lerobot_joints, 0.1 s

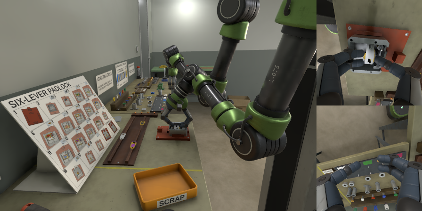R joints 47 9 121 -32 -101 -141, 331 -571 107, 0 0 -100, 17 98 0, 34, tips 0 -26 130, 12 25 131, -12 25 131. L joints -66 7 110 -36 -96 -124, 315 -153 33, 0 0 -100, 100 0 0, 21, tips 0 20 129, 12 -18 130, -12 -18 130. Torso joints 612. Base. Camera 330 602 372, 8 -95 -30, -100 -8 -2
{"right_j1.pos": 46.8, "right_j2.pos": 9.0, "right_j3.pos": 121.3, "right_j4.pos": -31.6, "right_j5.pos": -101.5, "right_j6.pos": -141.2, "right_grip.pos": 27, "right_thumb_x.pos": 0.0, "right_thumb_y.pos": -26.4, "right_thumb_z.pos": 129.6, "right_index_x.pos": 11.5, "right_index_y.pos": 24.7, "right_index_z.pos": 130.6, "right_middle_x.pos": -11.5, "right_middle_y.pos": 24.8, "right_middle_z.pos": 130.6, "left_j1.pos": -66.5, "left_j2.pos": 7.0, "left_j3.pos": 109.7, "left_j4.pos": -36.5, "left_j5.pos": -96.4, "left_j6.pos": -124.4, "left_grip.pos": 17, "left_thumb_x.pos": 0.0, "left_thumb_y.pos": 19.9, "left_thumb_z.pos": 129.1, "left_index_x.pos": 11.5, "left_index_y.pos": -18.2, "left_index_z.pos": 130.2, "left_middle_x.pos": -11.5, "left_middle_y.pos": -18.4, "left_middle_z.pos": 130.2, "t1.pos": 611.6, "forward.pos": 0.0, "left.pos": 0.0, "turn_left.pos": 0.0}

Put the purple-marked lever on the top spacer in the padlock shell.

{"right_j1.pos": 46.8, "right_j2.pos": 9.0, "right_j3.pos": 121.3, "right_j4.pos": -31.6, "right_j5.pos": -101.5, "right_j6.pos": -141.2, "right_grip.pos": 27, "right_thumb_x.pos": 0.0, "right_thumb_y.pos": -26.0, "right_thumb_z.pos": 130.3, "right_index_x.pos": 11.5, "right_index_y.pos": 24.4, "right_index_z.pos": 130.5, "right_middle_x.pos": -11.5, "right_middle_y.pos": 24.6, "right_middle_z.pos": 130.6, "left_j1.pos": -66.4, "left_j2.pos": 7.5, "left_j3.pos": 110.6, "left_j4.pos": -36.6, "left_j5.pos": -97.5, "left_j6.pos": -125.3, "left_grip.pos": 17, "left_thumb_x.pos": 0.0, "left_thumb_y.pos": 19.9, "left_thumb_z.pos": 129.0, "left_index_x.pos": 11.5, "left_index_y.pos": -18.3, "left_index_z.pos": 130.2, "left_middle_x.pos": -11.5, "left_middle_y.pos": -18.5, "left_middle_z.pos": 130.1, "t1.pos": 611.6, "forward.pos": 0.1, "left.pos": 0.0, "turn_left.pos": 0.0}
